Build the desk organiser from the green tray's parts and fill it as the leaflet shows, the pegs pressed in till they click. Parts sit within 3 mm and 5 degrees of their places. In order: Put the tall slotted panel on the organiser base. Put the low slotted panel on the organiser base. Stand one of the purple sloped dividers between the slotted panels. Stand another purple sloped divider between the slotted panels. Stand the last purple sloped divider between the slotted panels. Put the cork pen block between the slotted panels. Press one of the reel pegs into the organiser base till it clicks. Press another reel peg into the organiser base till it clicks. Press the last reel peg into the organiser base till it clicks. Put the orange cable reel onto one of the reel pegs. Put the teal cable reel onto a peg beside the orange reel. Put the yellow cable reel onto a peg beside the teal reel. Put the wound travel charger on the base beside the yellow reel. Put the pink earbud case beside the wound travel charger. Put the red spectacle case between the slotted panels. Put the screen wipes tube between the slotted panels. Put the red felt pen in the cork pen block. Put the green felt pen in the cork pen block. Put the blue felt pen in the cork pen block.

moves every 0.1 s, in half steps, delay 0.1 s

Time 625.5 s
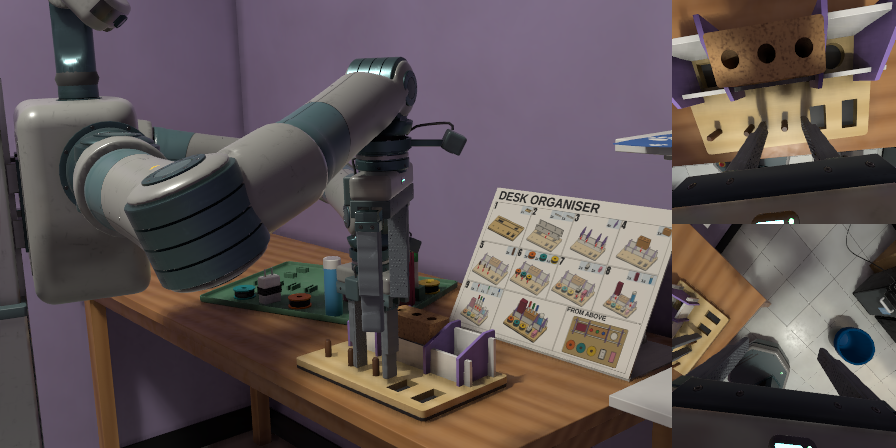C510 R512573492500600500472500404128e468528423 L510626580500600500564500423062e481550659

L498498499
L498494501
L497474503
L496450507e502468507
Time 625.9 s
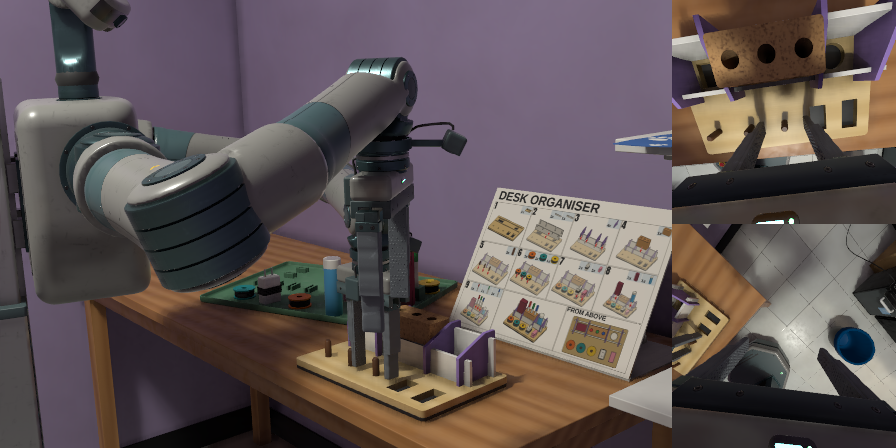C510 R512573492500600500472500404128e468528423 L510626580500600500564500423070e481550659

L491422524500502500500e499450527
L484406543e494440544
L473402571500506500500e482440572
Re502504501 L465408592500508500500e472442592
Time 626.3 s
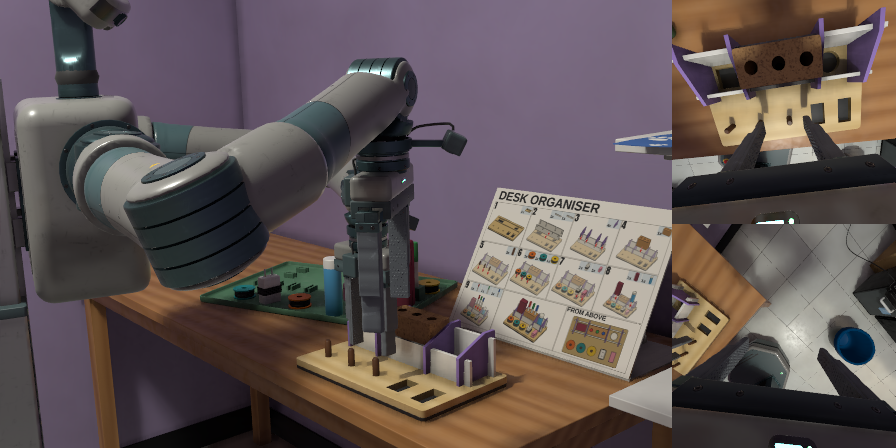C510 R512573492500600500472500404128e468528423 L509615583500600500564500423070e481544663

L459422613500508500500e460448605
L454436624499510502500
L452450632499510502500
L450460638499512502500
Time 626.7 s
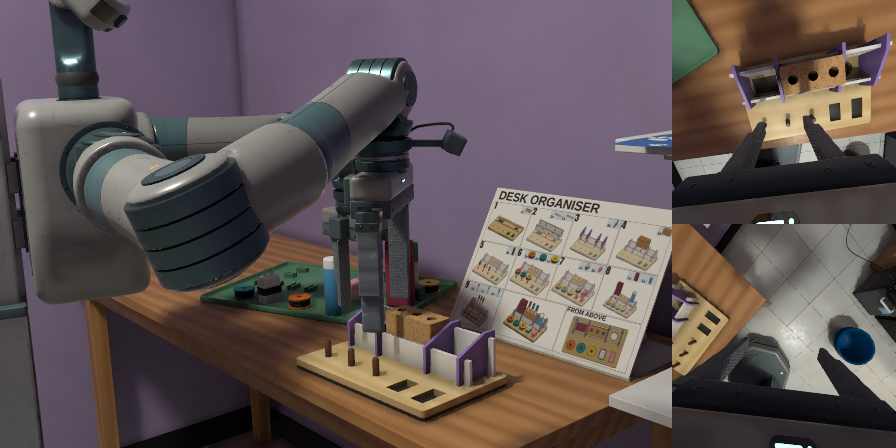C510 R512573492500600500472500404128e468528423 L503604600501600500560499420070e476535678

L448470639501512502500
L447476641502514501500
L449480641502514501500
L449484641502514501500
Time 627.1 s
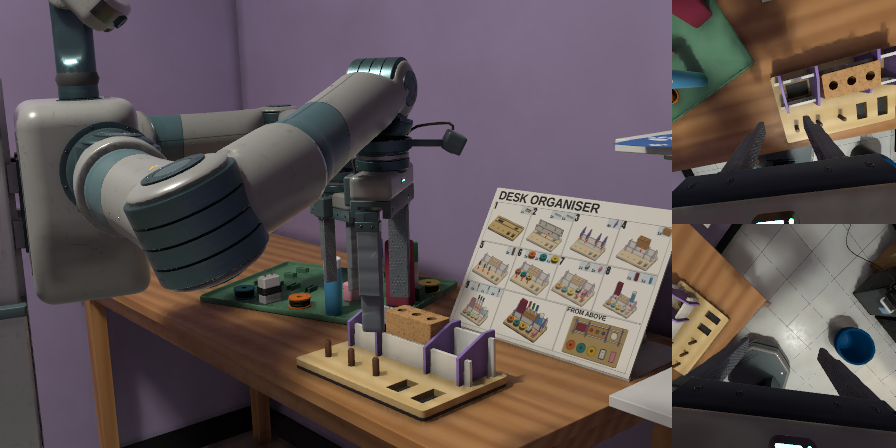C510 R512573492500600500472500404128e468529423 L496599621500600500555500416070e465532697

L449488641502514501500e391492606
L447492641501514502500e387494599
L447492641499514502500e381492591
L447494641499512502500
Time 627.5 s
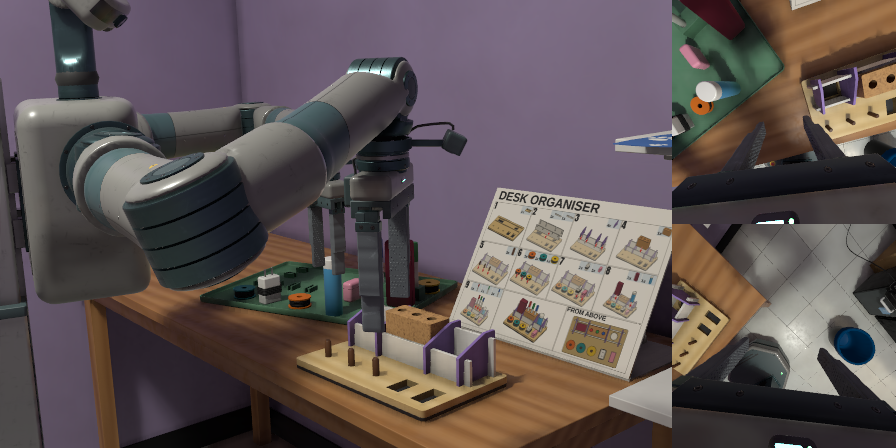C510 R512573492500600500472500404128e468528423 L489597642500600500548500412070e449531714

L447494641500512500500
L447494641502512501500
L447494641502512501500
L450498640502512501500
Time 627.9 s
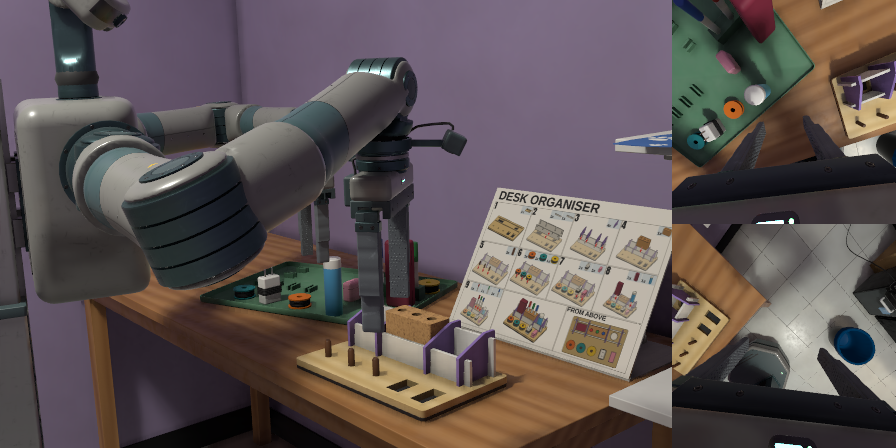C510 R512573492500600500472500404128e468528423 L482596664500600499542499409070e429531727

L453508630502510501500
L456520618502510501500e392504536
L462540604502508501500
L468558589500506500500
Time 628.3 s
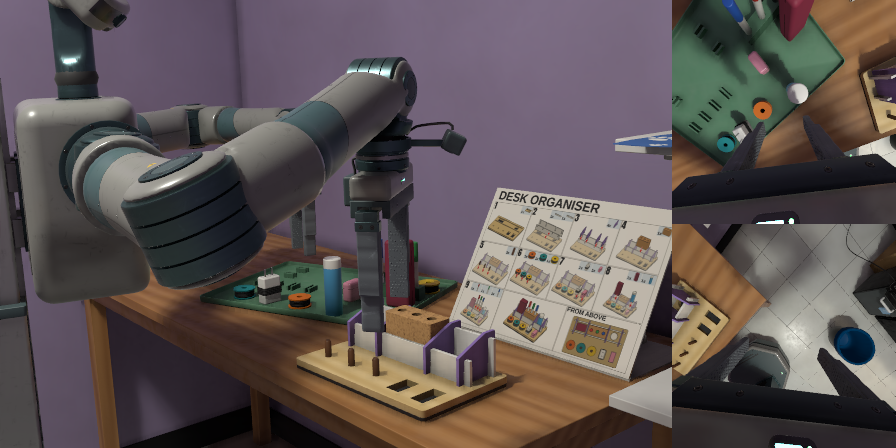C510 R512573492500600500472500404128e468528423 L476598683500600500537500407070e410532735

L474580568500504500500
L479596550
L486602534
L490596520502502499500
